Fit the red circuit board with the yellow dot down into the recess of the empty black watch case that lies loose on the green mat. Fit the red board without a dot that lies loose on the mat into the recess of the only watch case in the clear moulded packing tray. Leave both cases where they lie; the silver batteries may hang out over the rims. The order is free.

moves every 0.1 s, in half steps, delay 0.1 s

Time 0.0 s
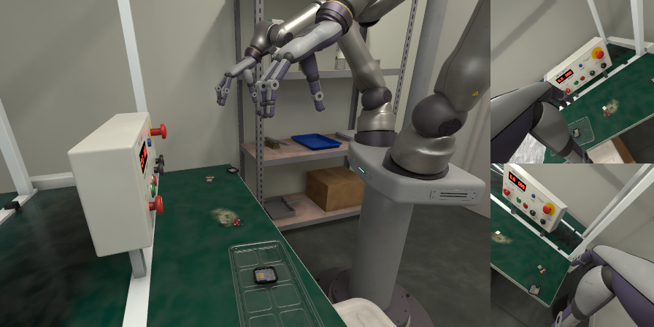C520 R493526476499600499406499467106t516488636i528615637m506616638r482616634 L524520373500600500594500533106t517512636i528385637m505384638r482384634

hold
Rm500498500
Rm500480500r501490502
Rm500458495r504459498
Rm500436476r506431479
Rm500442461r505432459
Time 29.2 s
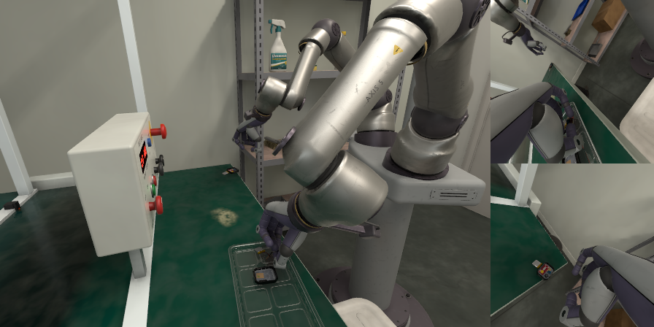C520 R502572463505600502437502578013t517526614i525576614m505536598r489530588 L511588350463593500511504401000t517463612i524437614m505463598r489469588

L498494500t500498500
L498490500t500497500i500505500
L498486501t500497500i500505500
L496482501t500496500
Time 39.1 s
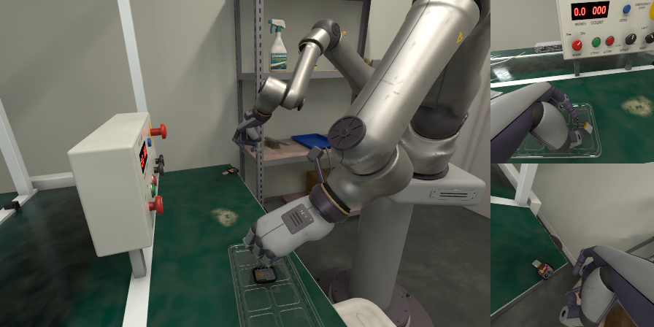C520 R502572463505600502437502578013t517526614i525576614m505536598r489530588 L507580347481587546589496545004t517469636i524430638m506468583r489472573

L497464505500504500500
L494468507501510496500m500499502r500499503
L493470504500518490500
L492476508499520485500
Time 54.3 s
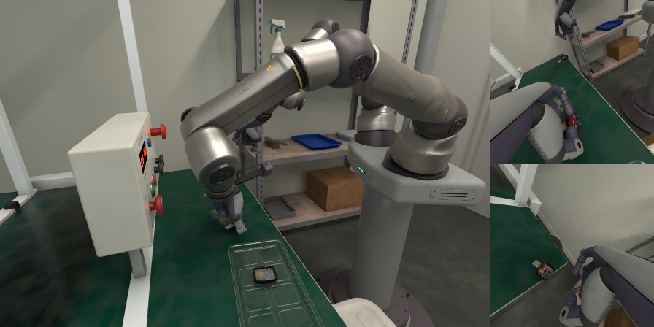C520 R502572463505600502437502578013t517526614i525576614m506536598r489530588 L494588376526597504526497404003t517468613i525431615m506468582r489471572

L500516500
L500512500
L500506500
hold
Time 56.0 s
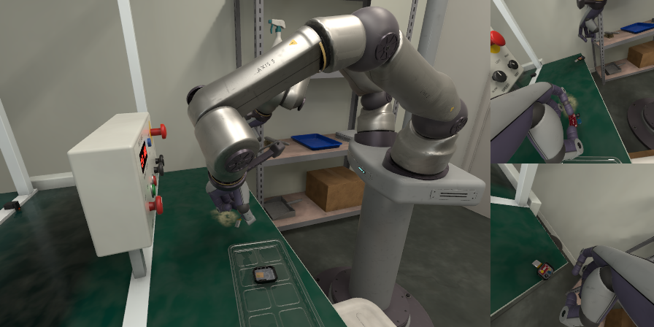C520 R502572463505600502437502578013t517526614i525576614m506536598r489530588 L497577367527596513554496416003t517468613i525431615m505468582r489471572

L517502445499450498500
L515502448499452498500
L515500446498450500500
L515500448498452500500
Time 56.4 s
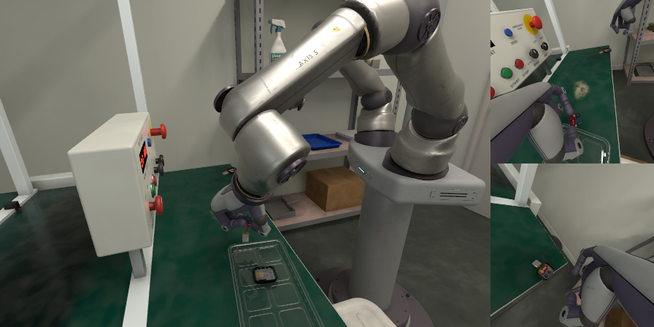C520 R502572463505600502437502578013t517526614i525576614m505536598r489530588 L500577354521595523583495444003t517468613i525431615m505468582r489471572

L517500448500452498500
L517502446500452498500
L518500443498452500500
L517500445498452500500
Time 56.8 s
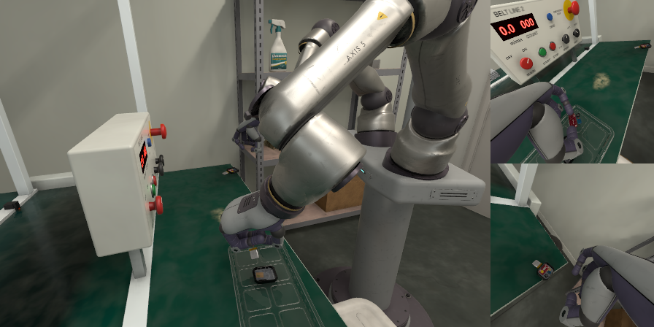C520 R502572463505600502437502578013t517526614i525576614m506536598r489530588 L503578344514595528596494474003t517468613i525431615m506468582r489471572

L518502441499452498500
L519510439499456498500
L516516440499460498500
L511516462500476500500
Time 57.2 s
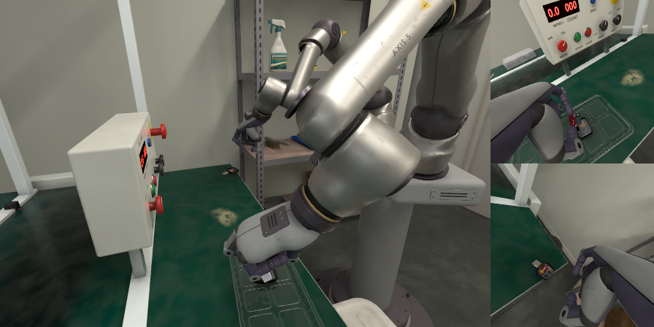C520 R502572463505600502437502578013t517526614i525576614m506536598r489530588 L507579330504595531599492512003t517468613i525431615m505468582r489471572

L505512481500490500500
L501506494
L500502498
hold
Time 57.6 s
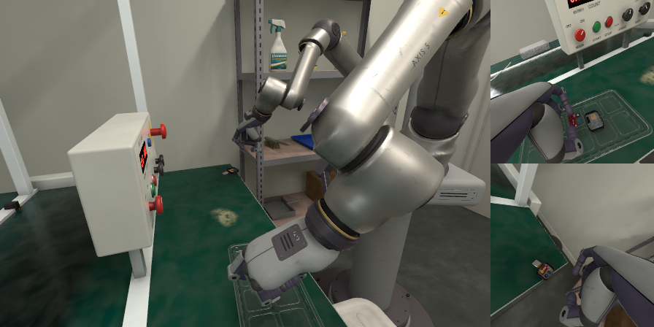C520 R502572464505600502437502578013t517526614i525576614m506536598r489530588 L508581326502595532598492520003t517468613i525431615m505468582r489471572

hold
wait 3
L499504506
L497506514
L495510519
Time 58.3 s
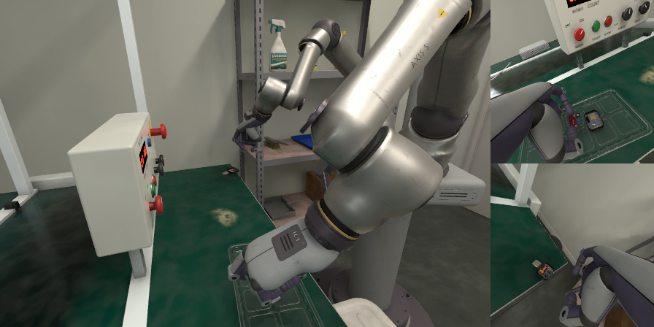C520 R502572463505600502437502578013t517526614i525576614m505536598r489530588 L508582327502595531598492520003t517468613i525431615m506468582r489471572

L494510523
L496514526
L496514524
L499516522
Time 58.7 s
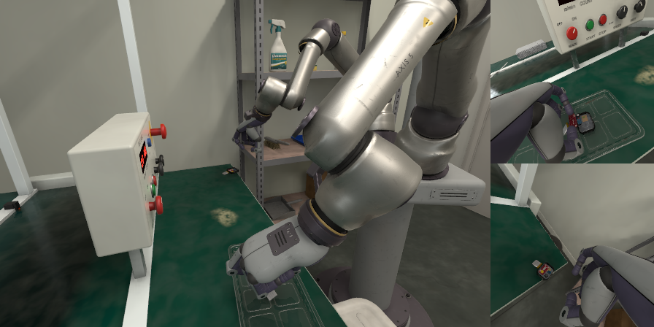C520 R502572463505600502437502578013t517526614i525576614m505536598r489530588 L507585332502595531598492520003t517468613i525431615m505468582r489471572

L498514518
L499512512
L499508504
hold
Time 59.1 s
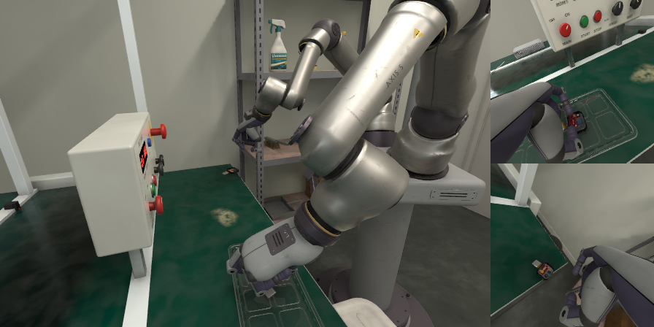C520 R502572463505600502437502578013t517526614i525576614m506536598r489530588 L507587335502595531598492520003t517468613i525431615m505468582r489471572

L500502500
hold
hold
Li500503498
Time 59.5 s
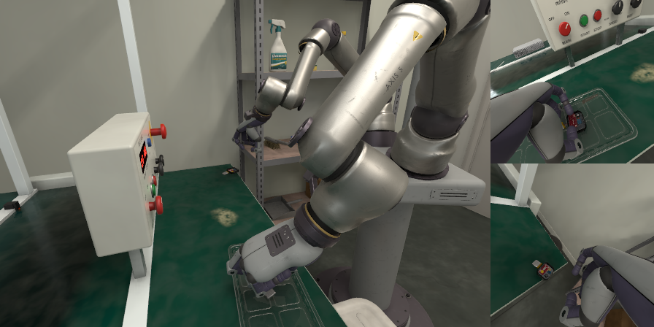C520 R502572463505600502437502578013t517526614i525576614m506536598r489530588 L507587335502595531598492520003t517468613i525431615m505468582r489471572

L500500502t500499500i500501500
Lt500501500i500499500
Lt500502500i500498500
Lt500503500i500497500
Lt500504500i500495500m500499507r500500507
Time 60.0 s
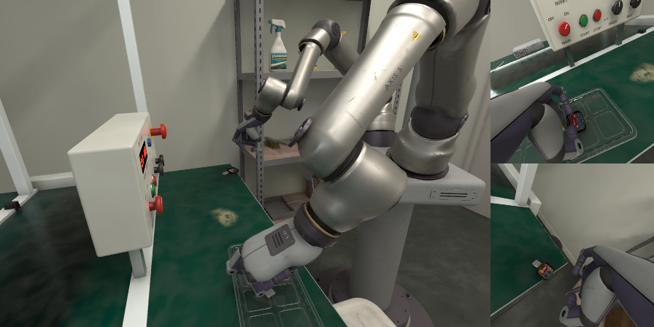C520 R502572463505600502437502578013t517526614i525576614m505536598r489530588 L506587335502595531598492520004t517469613i525430615m506468582r489471572

Lt500502500i500496499m500498512r500499511
Li500498499m500497512r500499512
Lm500497509r500499508
Lm500498506r500499505
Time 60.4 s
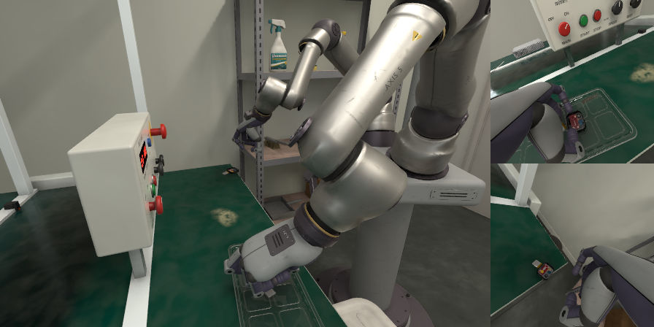C520 R502572463505600502437502578013t517526614i525576614m505536598r489530588 L506587335502595531598492520010t517472613i525425614m505466592r489471582

Lr500499503
hold
hold
L502492500498502500500
